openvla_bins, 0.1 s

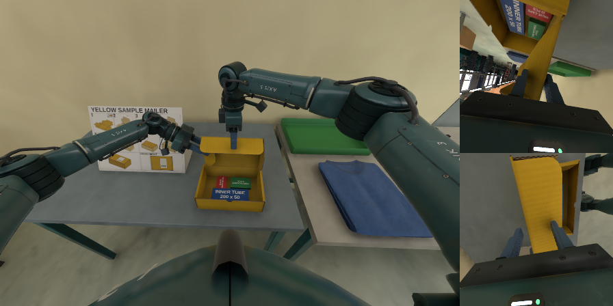R 12 -47 542, 2 74 67, 2 67 -74, 57. L -87 -15 587, 85 41 32, 2 -64 77, 34. Base. Head 0 43. Camera 573, 0 -73 -68

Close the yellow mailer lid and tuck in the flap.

128 128 128 128 128 128 131 120 128 127 128 129 128 131 128 128 128 128 128
